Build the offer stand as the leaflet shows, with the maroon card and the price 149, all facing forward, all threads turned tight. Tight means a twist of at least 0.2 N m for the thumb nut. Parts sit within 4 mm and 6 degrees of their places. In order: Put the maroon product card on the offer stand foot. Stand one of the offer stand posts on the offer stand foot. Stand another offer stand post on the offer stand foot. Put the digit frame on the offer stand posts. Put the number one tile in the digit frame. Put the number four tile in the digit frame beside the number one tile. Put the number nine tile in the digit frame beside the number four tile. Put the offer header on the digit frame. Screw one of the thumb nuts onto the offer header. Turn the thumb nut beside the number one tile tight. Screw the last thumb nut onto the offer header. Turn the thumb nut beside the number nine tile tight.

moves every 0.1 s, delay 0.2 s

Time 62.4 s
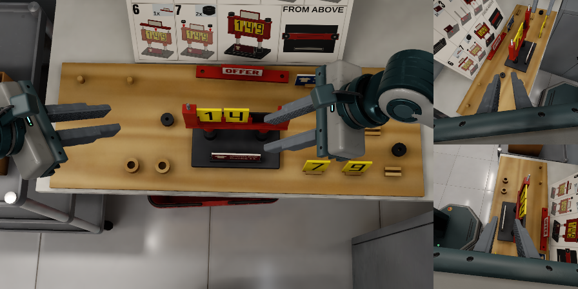C576 R521710306444583500504502600036e632649262 L453702313557576530547500412024e346672248

R561539488498499496500e528511463
R560541496e522510468
R558541501499500496500
R551537504
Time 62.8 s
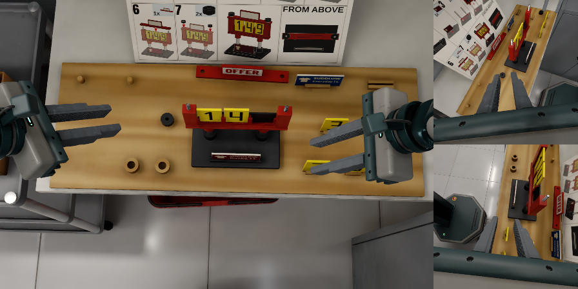C576 R540722301447585499503504600036e642653249 L453702313557576530547500412024e346672248

R542530505499500497500
R528520503
R515510501
hold
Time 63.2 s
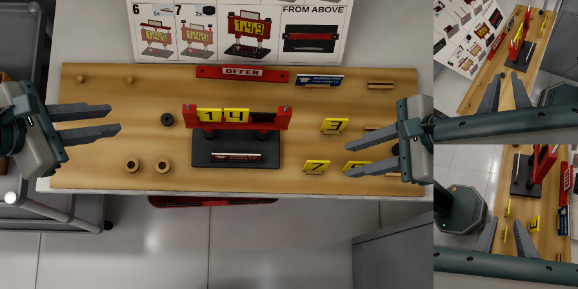C576 R554732302449586498503505600036e645655244 L454702313557577530547500412024e346672248

hold
hold
hold
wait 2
R499499499
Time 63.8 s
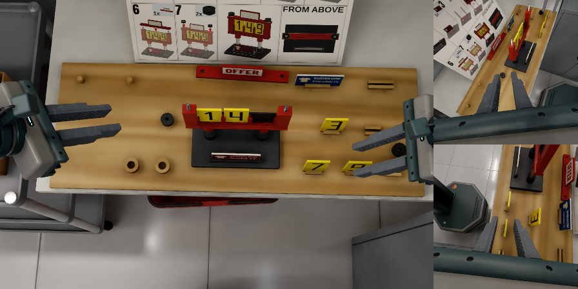C576 R556734303449586497503505600036e646656243 L454702313557577530547500412024e346672248

R498499499
hold
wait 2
R500511499
R500521500
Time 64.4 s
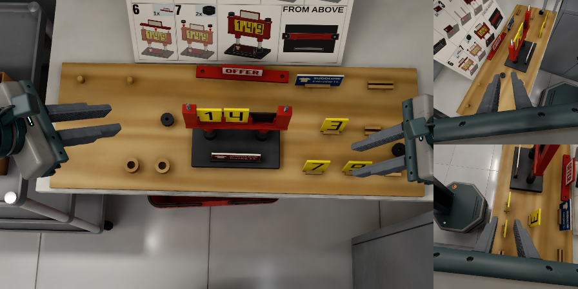C576 R556734303449586497503505600036e646656243 L453702313557577530547500412024e346672248

R500525499
R500521500
R500513499
hold
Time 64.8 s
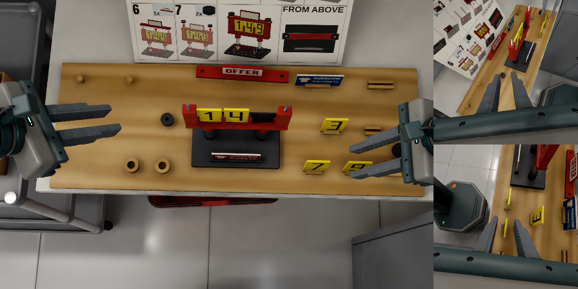C576 R556740303449586497503505600036e645658244 L453702313557577530547500412024e346672248

hold
R500500499500500499464
hold
hold
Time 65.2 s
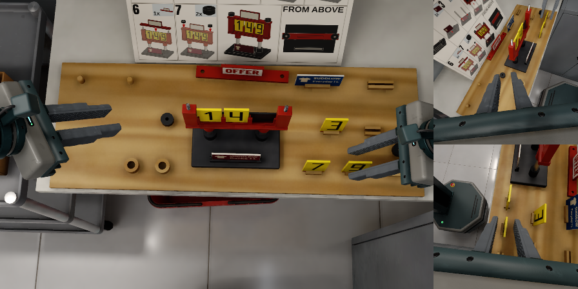C576 R556742303450586497503505600024e645660244 L454702313557577530547500412024e346672248

hold
hold
hold
hold
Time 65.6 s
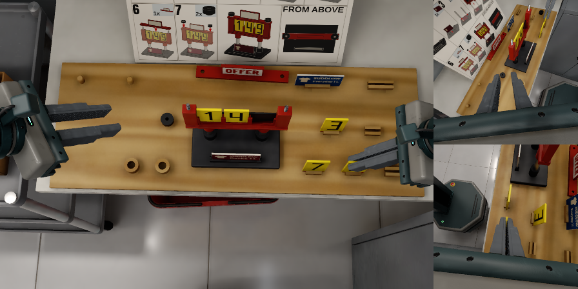C576 R556742303450587497503505600003e645660244 L453702313557577530547500412024e346672248

R499487499501500501500
R498473499
R493457496501500502500
R485448492501500503500e504479498
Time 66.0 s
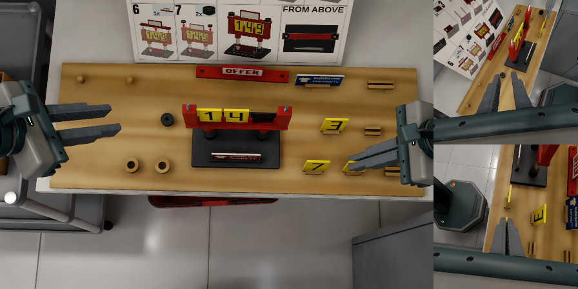C576 R556739303450586498503505600003e645659243 L454702313557577530547500412024e346672248

R473445487501500503500e501481502
R462446484501500503500e495482510
R451451484e489484520
R444457487e482486530
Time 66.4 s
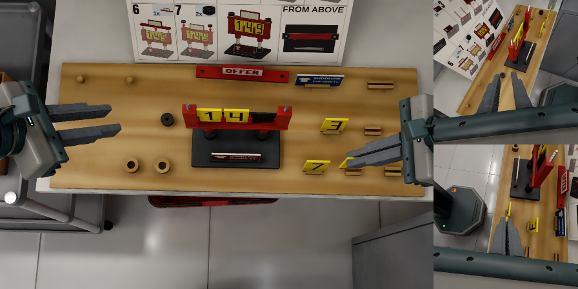C576 R549723300447585499503503600003e646652243 L454702313557577530547500412024e346671248

R440462493501499501500e475487538
R438466502e467486544 Le501500502
R439470514e461485549
R443474526501500500500
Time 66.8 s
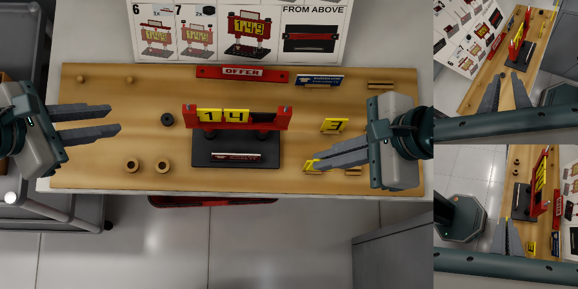C576 R531710298447585499503502600003e639648254 L453702313557577530547500412024e346671248

R452480540501501499500
R462487549502501498500
R476497547502501497500
R487504538502500497500
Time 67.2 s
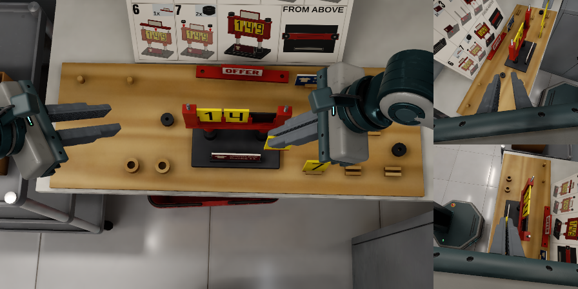C576 R516704307447585500503502600003e629644266 L453702313557577530547500412024e346671248

R495505524
hold
hold
hold
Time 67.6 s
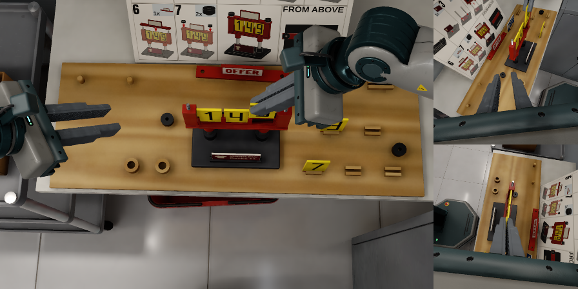C576 R511705319450586501503501600003e618644275 L453702313557576530547500412024e346671248

hold
hold
R502503499
R504507499
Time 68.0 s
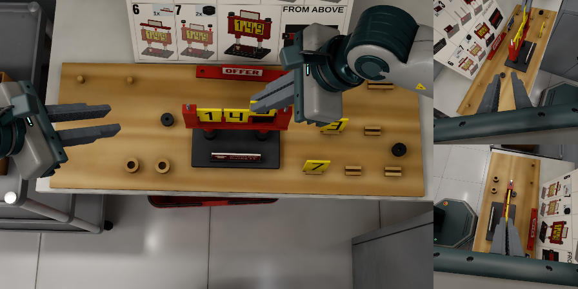C576 R511705320450587501503500600003e618644275 L453702313557576530547500412024e346671248

R505509499
R504509499
R502509499
R501510499
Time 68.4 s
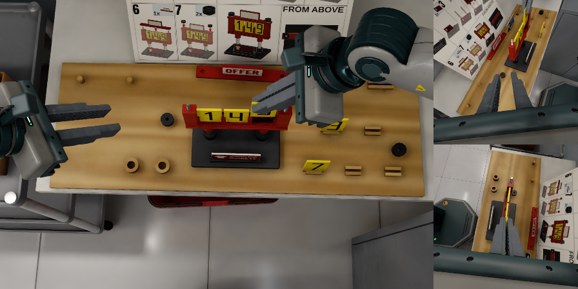C576 R512707320450586501503501600003e619646275 L453702313557576530547500412024e346671248

R500513499
R500515499
R500517499e497507502
R501517499
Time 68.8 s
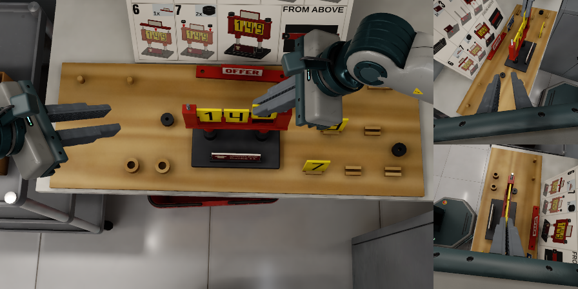C576 R512711320450587501503501600003e618648275 L453702313557576530547500412024e346671248

R501514499
R501510499
hold
hold
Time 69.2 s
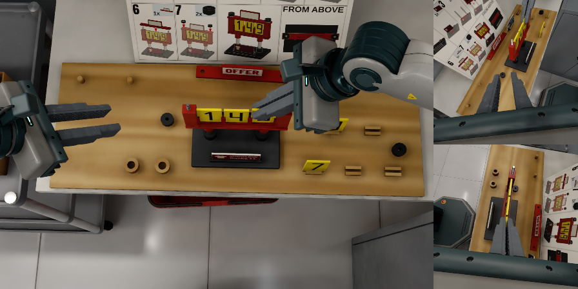C576 R512716320450586501503501600003e618650275 L453702313557576530547500412024e346672248

hold
hold
hold
R500500499500501500519
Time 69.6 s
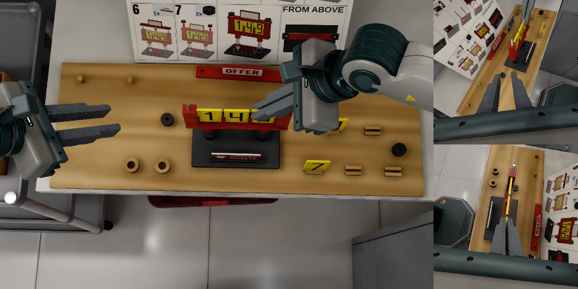C576 R512717320450586501503500600003e618650275 L453702313557576530547500412024e346671248

hold
hold
hold
hold
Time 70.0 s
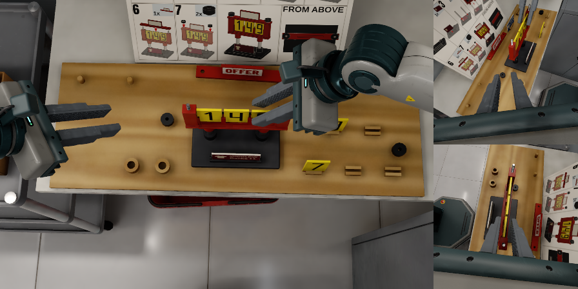C576 R512717320450587501504500600022e618650275 L453702313557576530547500412024e346672248

hold
hold
hold
R501499499
R502499498
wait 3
